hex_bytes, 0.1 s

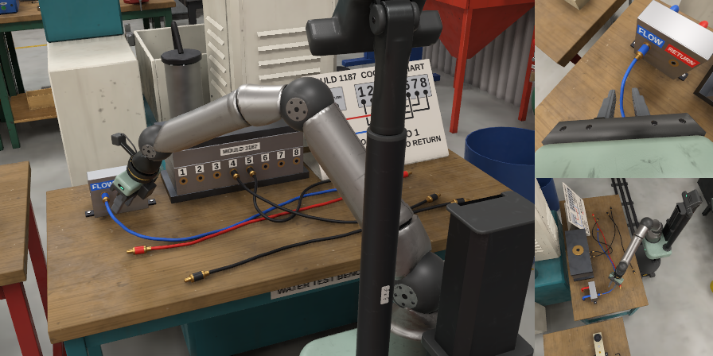R -365 679 1210, -51 81 28, 48 0 88, 29. Camera 774, -1 46 89, 100 3 0

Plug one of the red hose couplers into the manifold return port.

78C7CF7D9881804743BD3
